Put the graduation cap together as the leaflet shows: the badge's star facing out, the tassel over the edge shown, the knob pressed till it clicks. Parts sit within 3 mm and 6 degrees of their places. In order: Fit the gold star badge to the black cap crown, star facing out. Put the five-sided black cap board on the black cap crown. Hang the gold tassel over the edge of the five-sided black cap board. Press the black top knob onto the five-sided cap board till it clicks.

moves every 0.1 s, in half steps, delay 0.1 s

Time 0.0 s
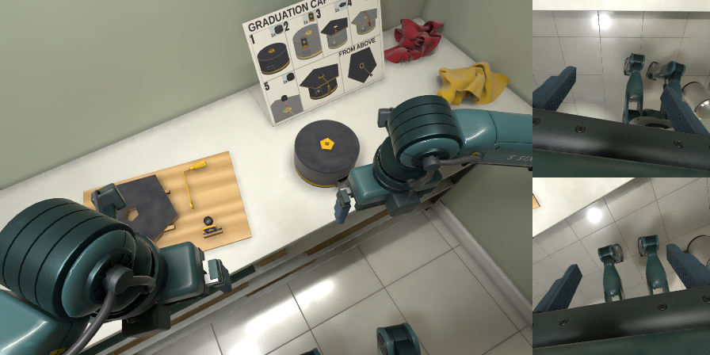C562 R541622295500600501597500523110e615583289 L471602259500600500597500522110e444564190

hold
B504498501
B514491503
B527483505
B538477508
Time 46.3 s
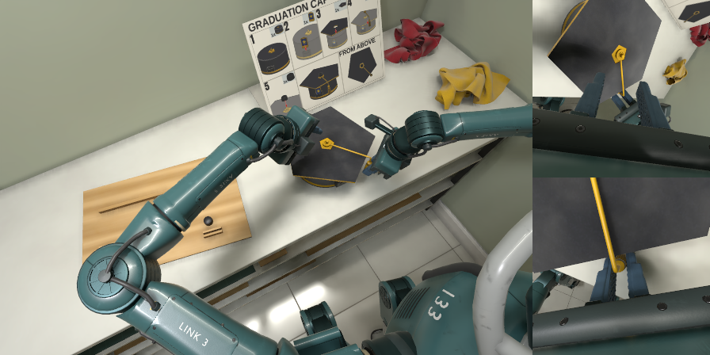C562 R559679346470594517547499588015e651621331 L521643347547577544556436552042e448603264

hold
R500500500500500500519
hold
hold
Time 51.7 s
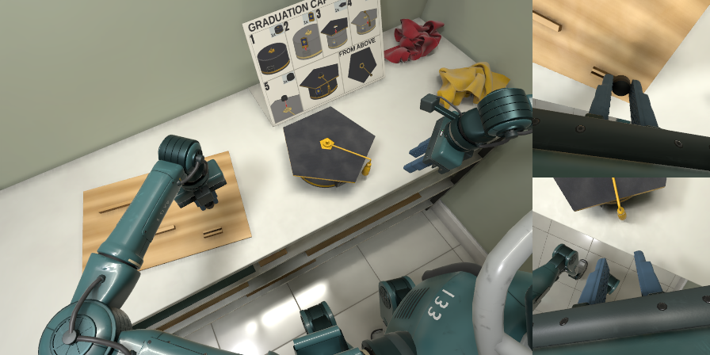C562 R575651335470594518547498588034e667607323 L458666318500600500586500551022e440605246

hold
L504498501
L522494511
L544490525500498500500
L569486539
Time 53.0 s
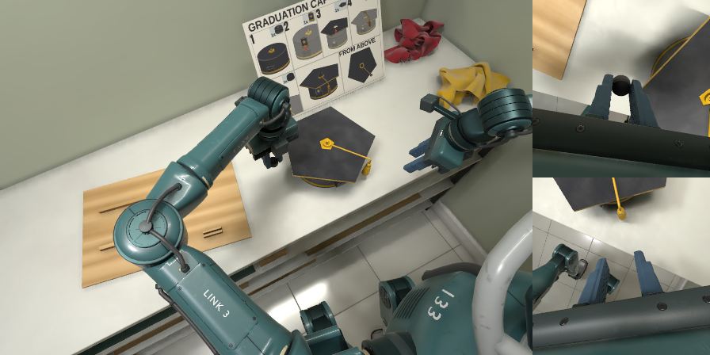C562 R575651335470594518547498588034e667607323 L503656344500600499585500552022e462597281

L593480552e579484559
L593480552502500501500
R500500500 L590482549
L581498544
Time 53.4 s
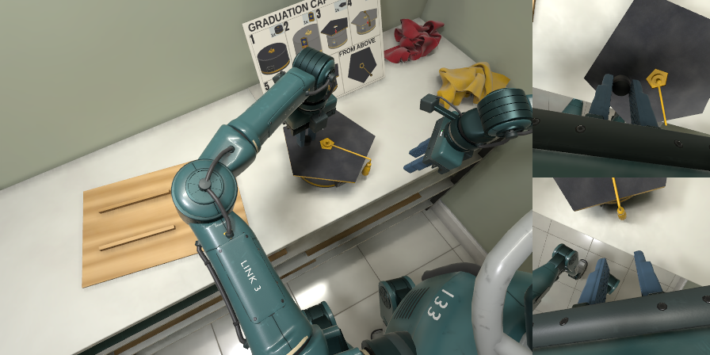C562 R575651335470594518547498588034e667607323 L523651355500600499585501553022e481595294

L565518535
L537536522
L515540510503498500500
L503526503
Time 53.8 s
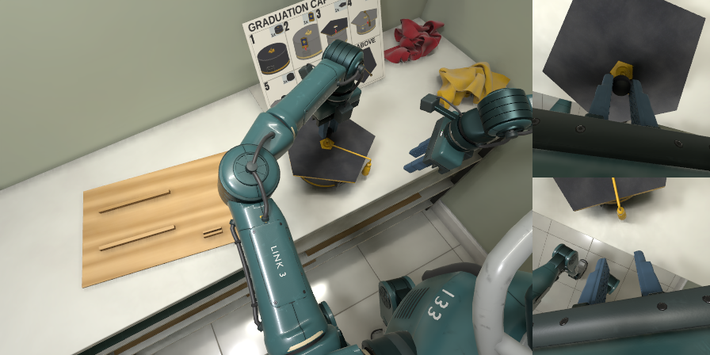C562 R575651335470594518547498588034e667607323 L533658360500600500585500553022e491599299

hold
hold
L500512497
L501524496
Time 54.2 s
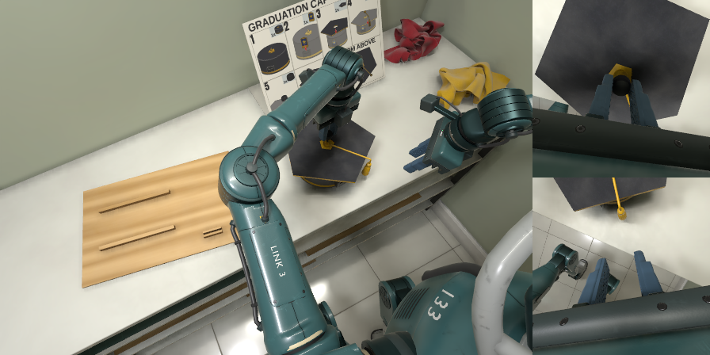C562 R575651335470594518547498588034e667607323 L533660360500600500585500553022e490600299

L501524496
L501518498
L500514500
L500514500
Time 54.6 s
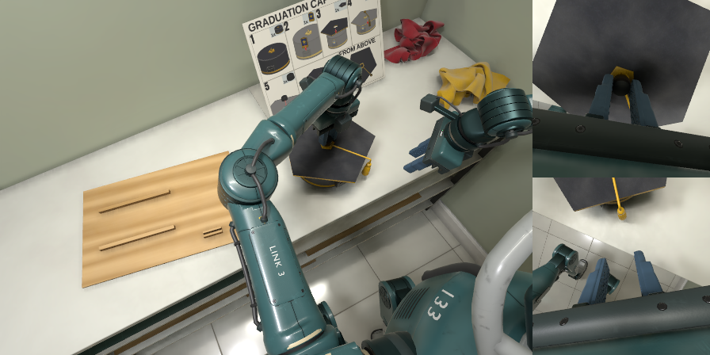C562 R575651335470594518547499588034e667607323 L533664360500600500585500553022e490602299

L500512500
L500514500
L500518500
L500522500
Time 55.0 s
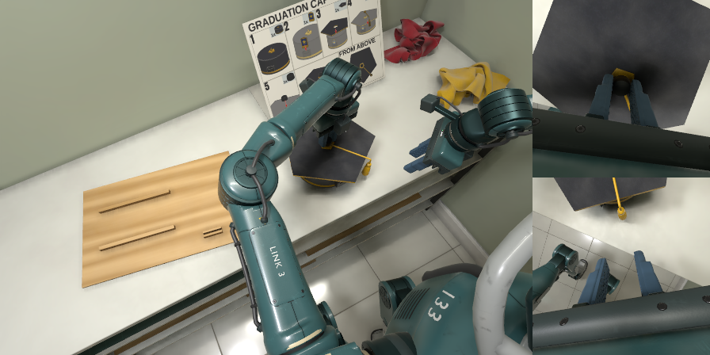C562 R575650335470594518547498588034e667607323 L533665360500600500585500553022e490603299

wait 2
L500516500
L500508500
L500500500
L500494500
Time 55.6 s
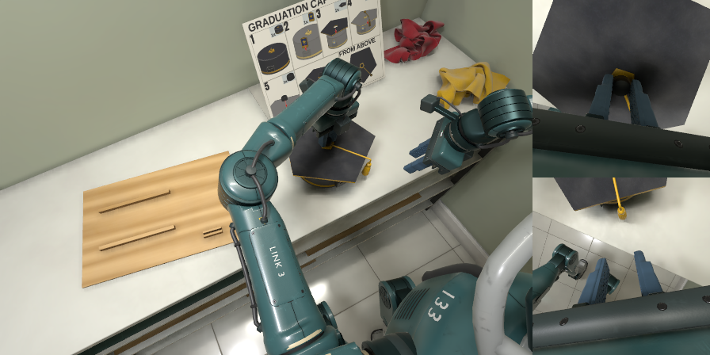C562 R575651335470594518547498588034e667607323 L533665360500600500585500553022e490603299

hold
L501494498
hold
hold
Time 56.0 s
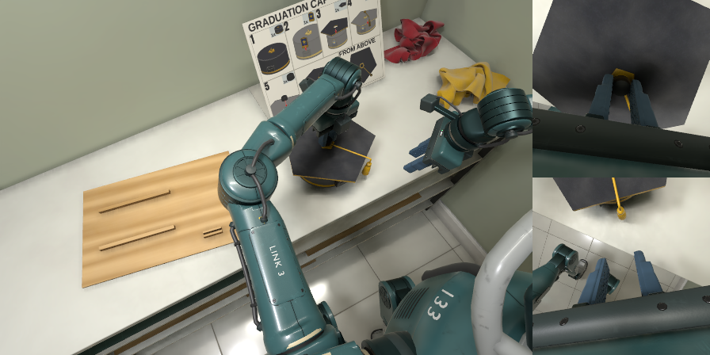C562 R575651335470594518547498588034e667607323 L533664359500600500585500553022e490602299

hold
L500502500
L500504500500500500523
hold
hold
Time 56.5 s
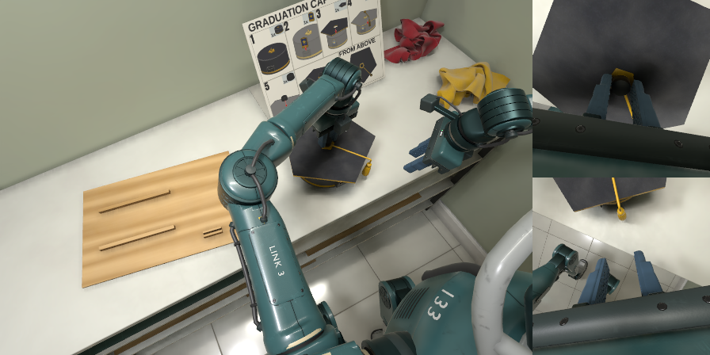C562 R575651335470594518547498588034e667607323 L533665359500600500585500553035e490603299

hold
L500502500
hold
L500496500
L500474500
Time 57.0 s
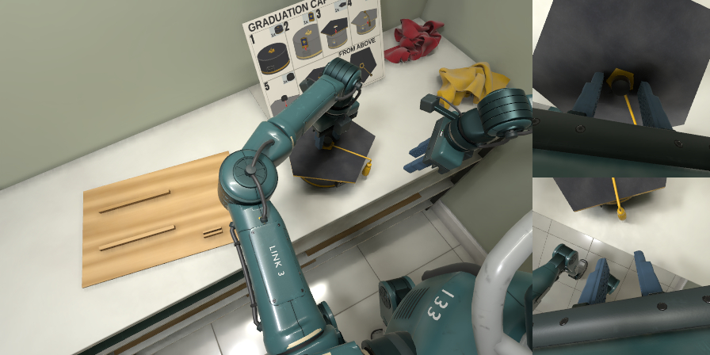C562 R575651335470594518547499588034e667607323 L533665359500600500585500553045e490603299

L497448497
L492426485
L487412470
L481412452e461446469
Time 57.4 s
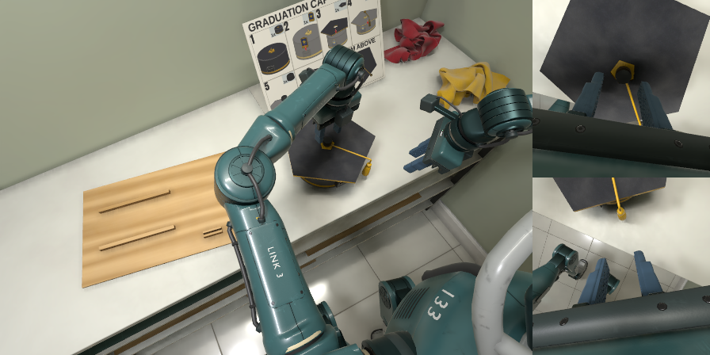C562 R575651335469594518547499588034e667607323 L531649356500600500585500553045e487595296

L476422442e454450462
L478440449e462464467
L484460464e474478478
L492480482
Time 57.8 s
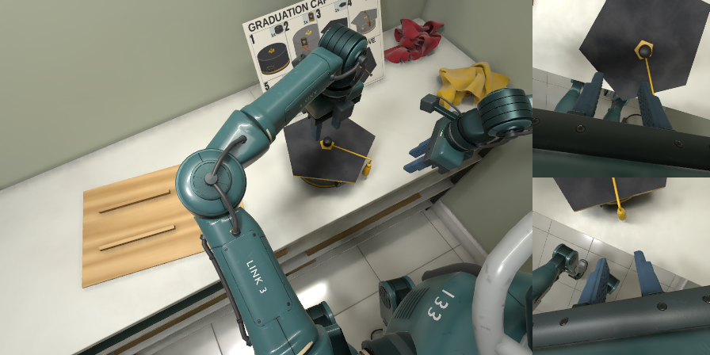C562 R575651335470594518547499588034e667607323 L527636346500600501585500553045e478586289

L498494493
hold
hold
hold
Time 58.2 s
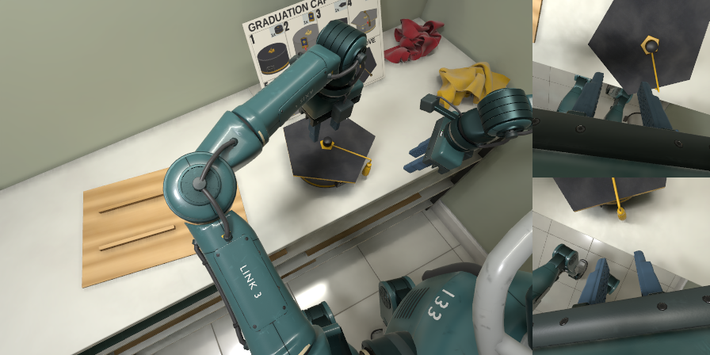C562 R575651335470594518547499588034e667607323 L527635345500600500585500553045e478586289

hold
hold
hold
hold
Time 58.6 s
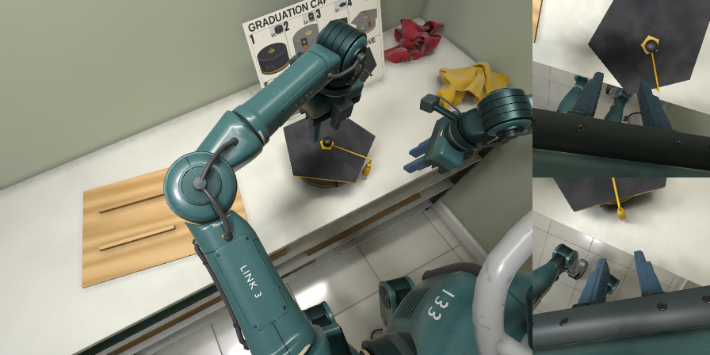C562 R575651335470594518547498588034e667607323 L527635345500600500585500553045e478586289

hold
hold
hold
hold
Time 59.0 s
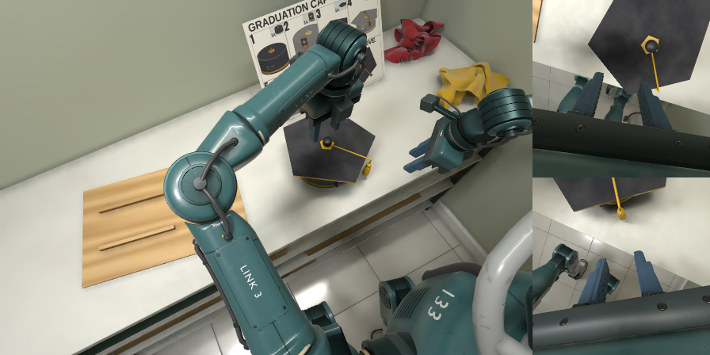C562 R575651335470594518547498588034e667607323 L527635345500600500585500553045e478586289

done
